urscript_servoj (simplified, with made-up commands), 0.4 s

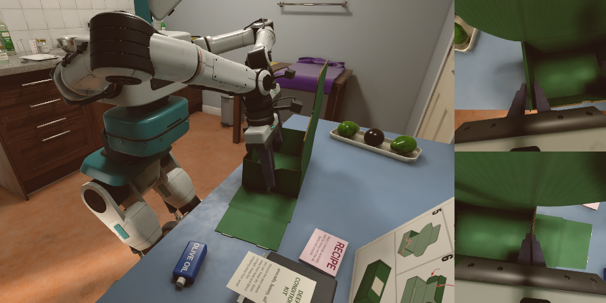R joints 113 26 -116 103 -86 66 -106, 495 -102 38, 23 1 -97, -1 -100 -1, 2. L joints 108 37 -105 119 -100 77 -97, 462 128 61, 34 0 -94, 0 -100 0, 21. Torso joints 257. Base. Camera 610 -674 438, -34 81 -48, 92 39 1
right: servoj([1.9667, 0.4607, -2.0330, 1.7991, -1.5020, 1.1553, -1.8442])
right: rq_move(250)
left: servoj([1.8794, 0.6505, -1.8377, 2.0765, -1.7431, 1.3353, -1.6937])
left: rq_move(214)
set_torso([0.257])
set_base([0.000, 0.000, 0.0000])

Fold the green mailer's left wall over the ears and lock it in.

right: servoj([1.9634, 0.4575, -2.0366, 1.7953, -1.5056, 1.1572, -1.8461])
right: rq_move(255)
left: servoj([1.9783, 0.6249, -1.7816, 1.9576, -1.5546, 1.4367, -1.8343])
left: rq_move(215)
set_base([0.000, 0.000, 0.0001])
